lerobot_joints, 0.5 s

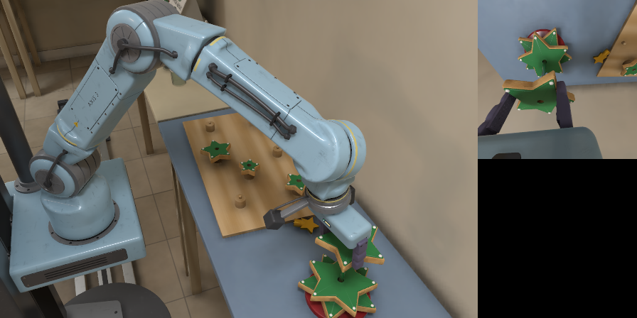R joints 36 32 -17 82 -1 74 -89, 476 -395 171, 17 4 -98, -18 98 1, 68. Torso joints 468. Camera 169 -785 719, 27 72 -64, 94 -35 0
{"j1.pos": 35.9, "j2.pos": 32.3, "j3.pos": -16.7, "j4.pos": 82.4, "j5.pos": -0.9, "j6.pos": 74.4, "j7.pos": -89.4, "grip.pos": 94, "t1.pos": 468.1}

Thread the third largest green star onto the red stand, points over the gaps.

{"j1.pos": 36.0, "j2.pos": 32.7, "j3.pos": -16.5, "j4.pos": 83.5, "j5.pos": 0.0, "j6.pos": 72.6, "j7.pos": -89.3, "grip.pos": 88, "t1.pos": 468.0}
